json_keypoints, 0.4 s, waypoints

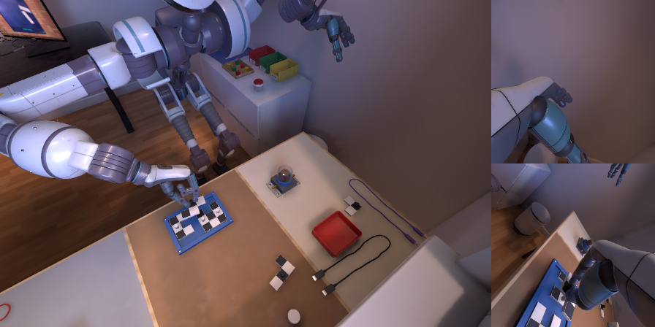R 600 -324 85, 43 3 -90, 8 99 7, 0, tips 21 45 153, 24 73 154, 9 55 80. L 550 400 322, 62 26 -75, 38 -92 0, 119, tips 21 14 152, 30 -130 154, 6 -130 154. Base. Camera 1010 -387 720, -51 36 -78, 61 79 -3
{"right": {"points": [548.5, -327.2, 193.3, 599.6, -334.0, 84.5, 601.2, -314.1, 85.8], "thumb": [21.5, 45.2, 152.8], "index": [24.3, 73.1, 154.4], "middle": [9.0, 55.5, 80.0]}, "left": {"points": [475.9, 369.1, 411.2, 576.5, 335.6, 321.8, 523.0, 463.9, 321.6], "thumb": [21.4, 13.5, 151.9], "index": [29.9, -129.6, 153.6], "middle": [5.8, -130.1, 154.5]}, "base": [0.0, 0.0, 0.000]}

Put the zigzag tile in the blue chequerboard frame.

{"right": {"points": [540.9, -357.5, 162.0, 592.0, -354.3, 53.0, 589.9, -334.5, 54.4], "thumb": [22.4, 51.0, 151.2], "index": [25.0, 67.8, 153.0], "middle": [9.0, 54.7, 80.6]}, "left": {"points": [476.3, 369.0, 411.2, 576.9, 335.7, 321.8, 523.3, 464.0, 321.7]}, "base": [0.9, -0.3, 0.000]}
